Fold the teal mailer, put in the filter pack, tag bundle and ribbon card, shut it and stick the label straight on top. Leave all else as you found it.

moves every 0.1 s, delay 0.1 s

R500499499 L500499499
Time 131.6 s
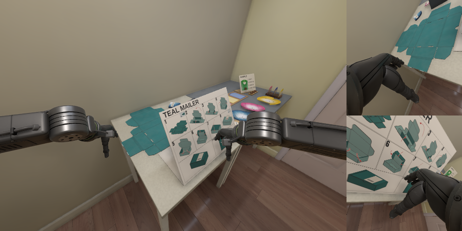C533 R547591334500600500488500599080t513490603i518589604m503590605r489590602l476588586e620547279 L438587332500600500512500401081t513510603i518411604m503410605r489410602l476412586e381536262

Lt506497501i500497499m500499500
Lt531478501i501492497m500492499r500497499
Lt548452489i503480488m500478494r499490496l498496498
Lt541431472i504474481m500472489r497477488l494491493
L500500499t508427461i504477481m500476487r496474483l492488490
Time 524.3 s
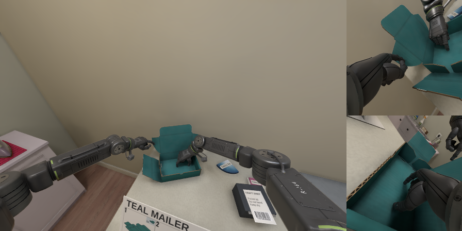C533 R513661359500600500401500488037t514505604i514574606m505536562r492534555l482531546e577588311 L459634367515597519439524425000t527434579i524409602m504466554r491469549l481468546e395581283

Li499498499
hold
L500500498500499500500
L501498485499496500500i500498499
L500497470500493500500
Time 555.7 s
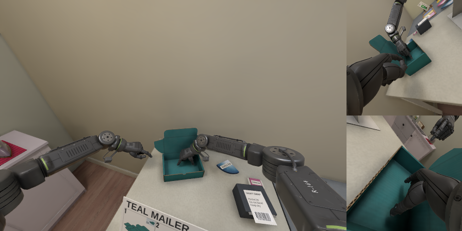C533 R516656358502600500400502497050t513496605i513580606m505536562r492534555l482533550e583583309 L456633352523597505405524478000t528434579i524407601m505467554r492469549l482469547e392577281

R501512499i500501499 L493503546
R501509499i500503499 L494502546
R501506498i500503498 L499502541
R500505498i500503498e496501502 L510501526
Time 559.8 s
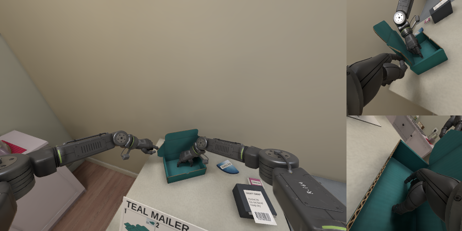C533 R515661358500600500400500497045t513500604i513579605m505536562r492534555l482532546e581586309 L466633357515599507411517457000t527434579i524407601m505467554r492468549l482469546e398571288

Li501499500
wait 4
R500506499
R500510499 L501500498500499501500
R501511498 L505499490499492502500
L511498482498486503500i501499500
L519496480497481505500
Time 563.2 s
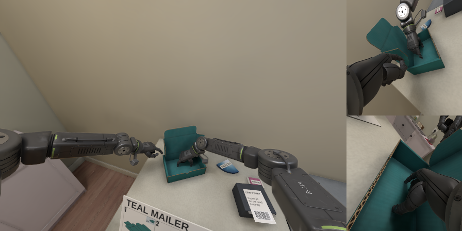C533 R515660359499600500400499497045t512500604i513579605m505536562r492534555l482532546e581586310 L470630351507600506423509437000t527434579i524406602m505467554r492468549l482469546e399553292

L500501501
hold
hold
R501502499 L499504484499506501500
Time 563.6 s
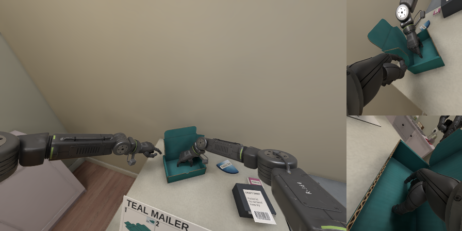C533 R515661359499600500400499497045t512499604i513579605m505536562r492534555l482532546e580587310 L469631351507600506422509439000t527434579i524407602m505467554r492468549l482469546e399554291

R502494498 L499508468498511502500
R505487494500499499500 L503512457498515503500
R508481489500498499500 L509514455498516503500e495503496
R512480483500497498500 L519517457499516503500e504507504
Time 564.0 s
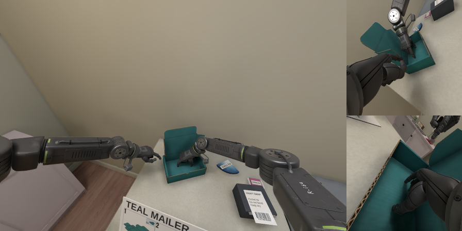C533 R516659357500600500400500497045t513500604i513580605m505536562r492534555l482532546e582585308 L469633342506600504416507446000t527434579i524407602m505467554r492468549l482469546e396555287

R516483481500497498500 L527520463499515502500e509516509
R517485480500496498500 L529525474499513501500e514523512
R517486481500496499500 L526527485499510501500
R512490483 L519530496500508500500
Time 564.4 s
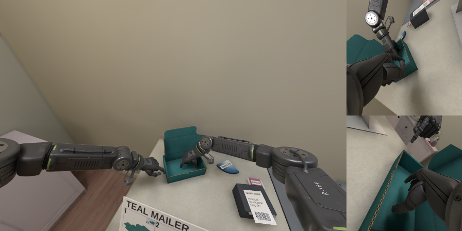C533 R520653352502600500400502493045t513500604i513581605m505536562r492534555l482532546e590581307 L476640330503600502408504462000t527434579i524407602m505467554r492468549l482469546e398559290

R508494485 L515529502500506500500
R503497490 L508522507
R500499494 L502513508500502500500
R498500496500503500500e500496501 L495505508
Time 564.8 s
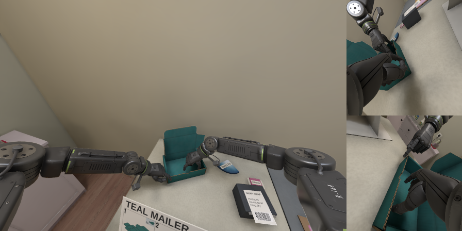C533 R524650347503600501400503491045t513500604i513581605m505536562r492534555l482532546e595578304 L482649330503600501405503470000t527434579i524407602m505467554r492468549l482469546e404566293

R495500494500507500500 L491501505500501500500
R492499492500511500500 L487500505500501500500i500501500
R489499489500514500500 L484500505500502500500
R487499489500516500500 L482500507501502500500
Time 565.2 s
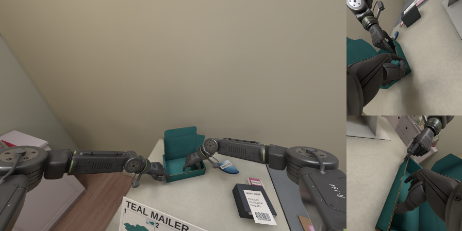C533 R523651346503600500400503497045t513500604i513581605m505536562r492534555l482532546e596577304 L480651333503600501404503471000t527434579i524407602m505467554r492468549l482469546e403569293

R486500487500517500500 L481499508501503500500
R485500487500519500500 L481500509500503500500
R484500487500519500500 L481499511500503500500
R484500488500520500500 L482500511500503500500
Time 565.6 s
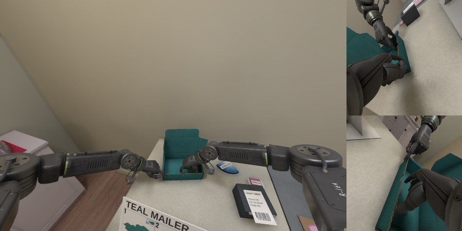C533 R518651342503600500401503517045t513500604i513581605m505536562r492534555l482532546e597575304 L474651336503600501403503474000t527434579i524408602m505467554r492468549l482469546e399572289

R484499489500519500500 L483499511
R484500489500518500500 L485500511500502500500
R486499491501517500500 L487499510500502500500
R488500493501515500500 L490500509500502500500
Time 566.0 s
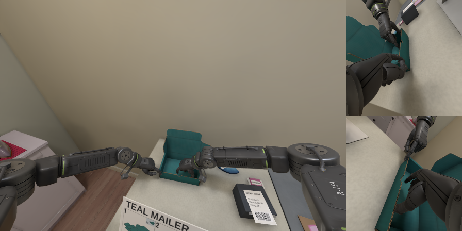C533 R513651338503600499408503538045t513500604i513581605m505536562r492534555l482532546e596575304 L468651340503600501403503477000t527434579i524408602m505467554r492468549l482469546e398575287

R491499495501512501500 L492499508501502500500
R494500496500507501500e496505501
hold
R499500498500501500500
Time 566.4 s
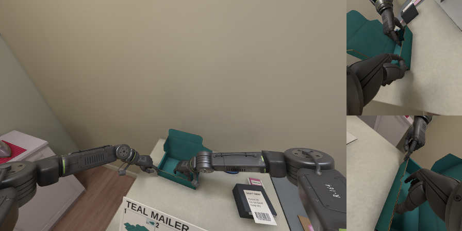C533 R510651336503600499414503551045t513500604i513581605m505536562r492534555l482532546e595579304 L464651343504600501402504480000t527434579i524408602m505467554r492468549l482469546e398576287

hold
hold
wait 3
L501499498
hold
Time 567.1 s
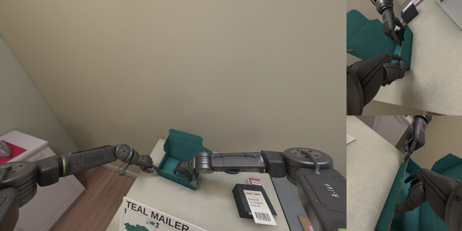C533 R509651336503600499415503552045t513500604i513581605m505536562r492534555l482532546e595579304 L464651343503600501402504480000t527434579i524408602m505467554r492468549l482469546e398577287

hold
hold
R506487503 L493489494500498500500e493490497
R514475506501502501500 L485479490500495500500
R529468503501505501500 L473466488500490499500
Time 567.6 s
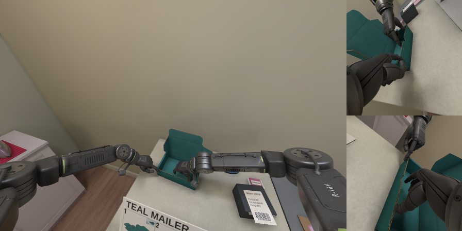C533 R510650336503600499415503552045t513500604i513581605m505536562r492534555l482532546e595578304 L464650342503600501402504479000t527434579i524408602m505467554r492468549l482469546e398576287

R543471495501508501500 L465459488500485498500
R555478489501510501500 L459456489501481497500
R562486486500512500500 L457456491501481498500
R566493488500514500500 L453461494500484498500e473479463
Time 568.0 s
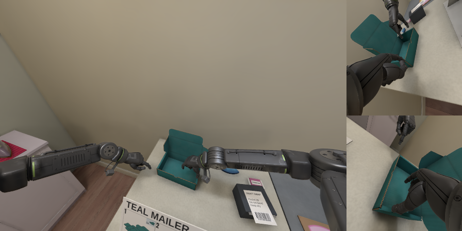C533 R522641337501600500419501558045t513500604i513581605m505536562r492534555l482532546e607572296 L454638338505600502407505464000t527434579i524408602m505467554r492468549l482469546e387567277

R567497492500516500500 L449466498499488499500
R568499496500517500500 L445471501499490500500
R567499500500517500500 L447474501500492500500
R563499512500515499500 L462482500
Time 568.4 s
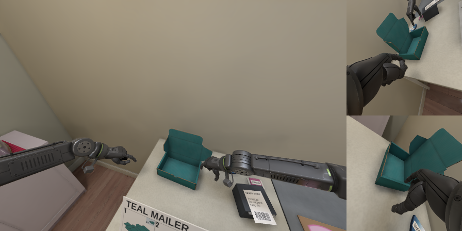C533 R545639334501600500430500572045t513500604i513581605m505536562r492534555l482532546e620568279 L437626337506600504414507449000t527434579i524408602m505467554r492468549l482469546e378561265

R557500526500514499500 L480490499
R552501538500513499500
R550501545500513500500
R549501547500513500500e495498514
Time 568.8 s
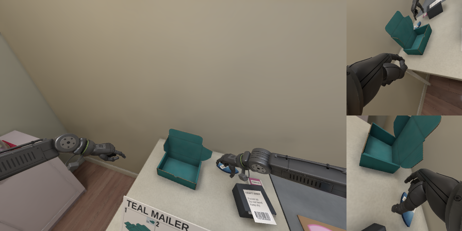C533 R567639344501600500445501584045t513500604i513581605m505536562r492534555l482532546e623566272 L427621338506600504416507446000t527434579i524408602m505467554r492468549l482469546e376560259

R546500545501513500500 L500500499500499500500
R532500531501509499500
R517499516
hold
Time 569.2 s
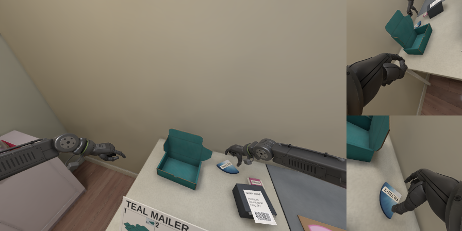C533 R580639357500600500456500590045t513500604i513581605m505536562r492534555l482532546e622565275 L427621337506600504417507445000t527434579i524408602m505467554r492468549l482469546e376560259

hold
hold
hold
hold
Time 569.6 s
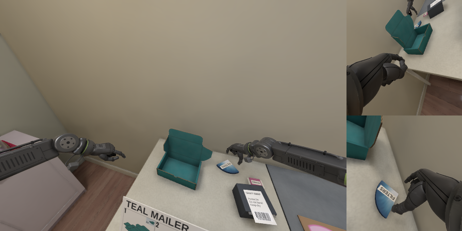C533 R581639358501600500457500590045t513500604i513581605m505536562r492534555l482532546e622565276 L427621337506600504417507445000t527434579i524408602m505467554r492468549l482469546e376560259

hold
R499500499
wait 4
Rt500496500i500505499m500501504r500500501
Rt500486497i502515494m499509518r499501513l501499503
Rt499477492i504520491m498538534r497520535l500503525
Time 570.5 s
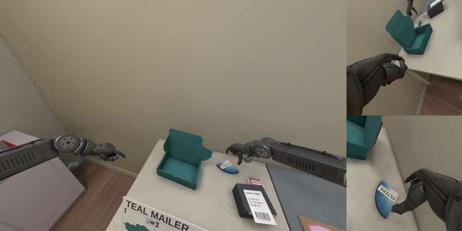C533 R581639358501600500457500590047t513499604i513582605m505537564r492534555l482532546e622565276 L427621337506600504417507445000t527434579i524408602m505467554r492468549l482469546e376560259

Rt500475486i505523486m498566524r494554538l496531542
Rt498482488m499563507r498569520l491568524
Rt500490491r500552499l492569497
Rm501514494r503524492l495541482
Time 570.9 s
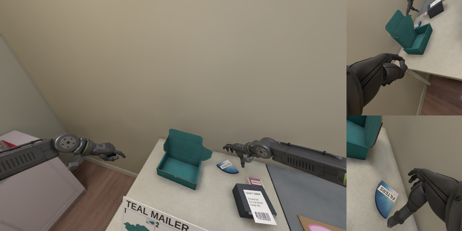C533 R581639358501600500457500590080t513475595i517607592m503597597r487582598l478563590e622565276 L427621337506600504417507445000t527434579i524408602m505467554r492468549l482469546e376560259

Rr501512493l500511490
R500501499t500502502i500498502m500497502r500500502l502496504
R500514499500501500500t500508508i500492507m500491508r500491507l503492508
R500528499t500512510i500489509m500488509r500488509l502492507
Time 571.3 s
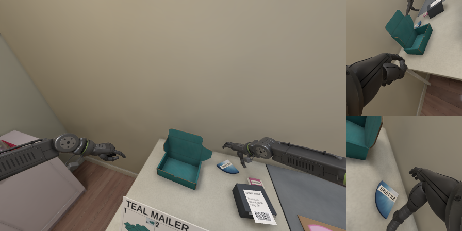C533 R581639358501600500457500590080t513470589i518609590m503610591r489608590l475601574e622565276 L427621337506600504417507445000t527434579i524408602m505467554r492468549l482469546e376560259

R501539498t500511507i500489508m500490507r500495504
R501540498500501500500t500507504i500494504r500497502
R500529498t500501501m500499500
Rt500506502i500492503m500495501
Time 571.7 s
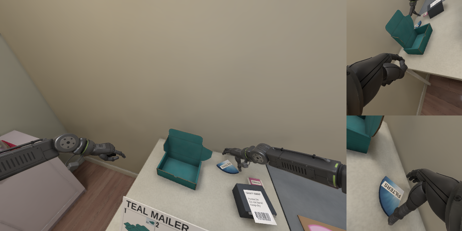C533 R582650358501600500458501591080t513482599i518597600m503597601r489598598l477593581e620569279 L427621337506600504417507445000t527434579i524408602m505467554r492468549l482469546e376560259

Rt500497498i500499501m500499501
R500501499t500501500i499500500m500501500
R500506499t500511503i500495502m500498501
R500512499t500499500i500501499m500501500
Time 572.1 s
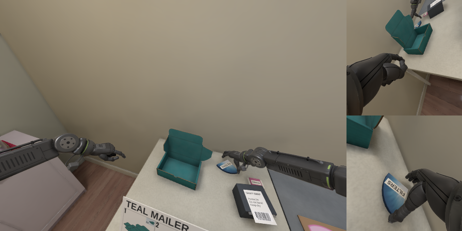C533 R581654358501600500459501591080t513483599i518595601m503596602r489597598l477593581e619570280 L427621337506600504417507445000t527434579i524408602m505467554r492468549l482469546e376560259

R500517499t500497499
R500517500m500501500
R500512499
hold
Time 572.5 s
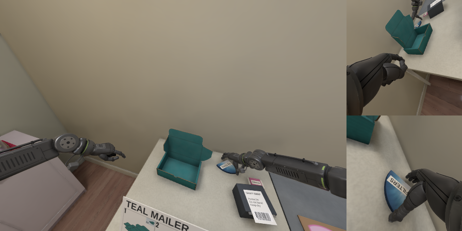C533 R581659358501600500459501591080t512484600i518595600m503596602r489597598l477593581e617573282 L427621337506600504417507445000t527434579i524408602m505467554r492468549l482469546e376560259

hold
hold
Rt500503502i500499501m500497502r500497502l500497503
Rt500505503i500497502m500495503r500495503l500495504
Rt500506503i500496503m500495503r500494503
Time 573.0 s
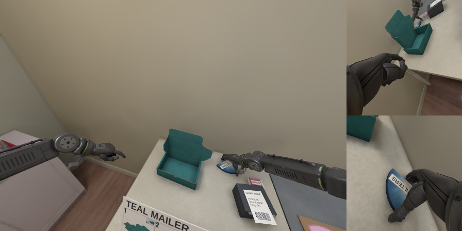C533 R582661358501600500459501591080t512484600i518596600m503595602r490596599l477593582e617573282 L427621337506600504417507445000t527434579i524408602m505467554r492468549l482469546e376560259

Rt500507503i500495503m500494502r500494502l500495503
Rt500506502i500494503m500494501r500494501l500496502
Ri500493502m500495500r500495500
Rm500495500r500495500l500500501
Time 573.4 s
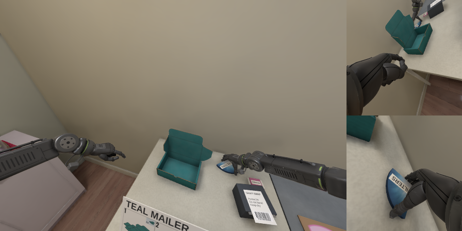C533 R582661358501600500459501591080t512491604i518590604m503588605r490588602l477586586e617573282 L427621337506600504417507445000t527434579i524408602m505467554r492468549l482469546e376560259

Rt500503501i500501500m500499500r500496500
Rt500509502i500501500m500499500r500499500l500496502
Rt500512502i500498501r500499500
Rt500510502m500498500
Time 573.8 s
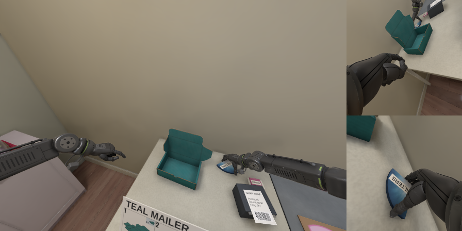C533 R582661358501600500459501591080t513492604i518588604m503586605r490585602l477583588e617573282 L427621337506600504417507445000t527434579i524408602m505467554r492468549l482469546e376560259

Rt500507501i500496501m500497500r500497501
Rt499506501r500496501
hold
Ri500498501m500497501r500498501
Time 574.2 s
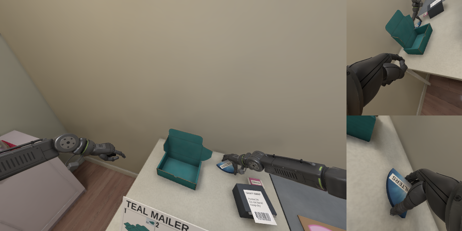C533 R582661358501600500459501591079t513494604i518587605m503586605r489585602l477580590e617573282 L427621337506600504417507445000t527434579i524408602m505467554r492468549l482469546e376560259

hold
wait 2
R499498499r500499500
R499495499
R500491499
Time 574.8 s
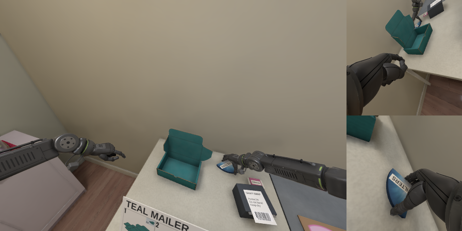C533 R582661358501600500459501591079t513494604i518587605m503586606r489585602l477580590e617573282 L427621337506600504417507445000t527434579i524408602m505467554r492468549l482469546e376560259

R500488499
R500483499
R498477498500501500500
R493468492500503501500
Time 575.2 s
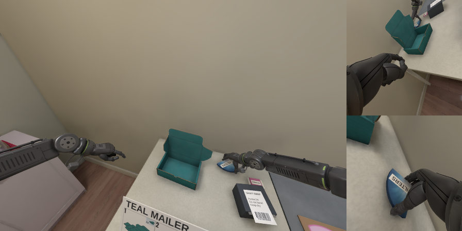C533 R582657358501600500459501591079t512494604i518587605m503586606r489586602l477580590e618572281 L427621337506600504417507445000t527434579i524408602m505467554r492468549l482469546e376560259

R490462486500505500500
R490469487500505500500
hold
hold
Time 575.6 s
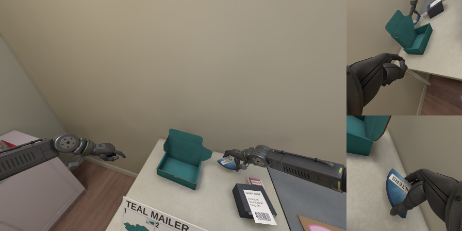C533 R579646355501600500463500593079t512494604i518587605m503586606r489586602l477581590e621568276 L427621337506600504417507445000t527434579i524408602m505467554r492468549l482469546e376560259

hold
hold
R487494485500507500500
R474488472500514500500
